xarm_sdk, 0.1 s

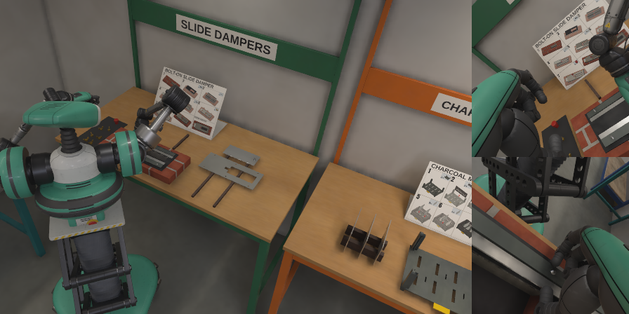R 366 -265 53, 11 -2 -99, -66 75 -8, 17, tips 17 23 107, 18 66 106, 6 44 68, -10 42 60, -22 40 55. L 423 -90 315, 19 -28 -94, -56 76 -34, 28, tips 16 -17 107, 16 -77 108, 6 -43 74, -10 -40 66, -22 -39 59. Base. Camera -1193 -126 1397, 69 -30 -66, -34 -94 8
right.set_servo_cartesian([366.5, -264.9, 53.2, -175.2, 4.0, -138.3])
right.set_gripper_position(147)
right.move_thumb(16.5, 23.2, 106.9)
right.move_index(17.6, 65.8, 106.4)
right.move_middle(6.1, 43.9, 67.7)
right.move_ring(-9.8, 41.5, 60.1)
right.move_little(-21.7, 40.0, 54.5)
left.set_servo_cartesian([422.7, -90.3, 315.2, -160.2, -0.5, -143.6])
left.set_gripper_position(252)
left.move_thumb(16.0, -16.8, 106.6)
left.move_index(16.1, -77.0, 108.1)
left.move_middle(6.5, -43.4, 73.7)
left.move_ring(-9.8, -40.0, 65.8)
left.move_little(-21.6, -38.7, 59.4)
base.move(0.0, 0.0, 0.0)

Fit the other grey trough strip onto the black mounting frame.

right.set_servo_cartesian([366.3, -264.3, 49.4, -175.2, 4.1, -138.3])
right.set_gripper_position(121)
right.move_thumb(16.1, 25.1, 105.6)
right.move_index(18.2, 64.2, 105.8)
right.move_middle(6.1, 44.4, 67.3)
right.move_ring(-9.9, 41.1, 59.3)
right.move_little(-21.4, 40.0, 54.6)
left.set_servo_cartesian([422.5, -90.2, 315.2, -160.2, -0.5, -143.6])
left.set_gripper_position(257)
left.move_thumb(15.9, -16.3, 106.3)
left.move_index(16.1, -77.1, 108.1)
left.move_middle(6.5, -44.0, 73.1)
left.move_ring(-9.8, -39.9, 65.4)
left.move_little(-21.4, -38.8, 59.5)
base.move(0.0, 0.1, 0.0)
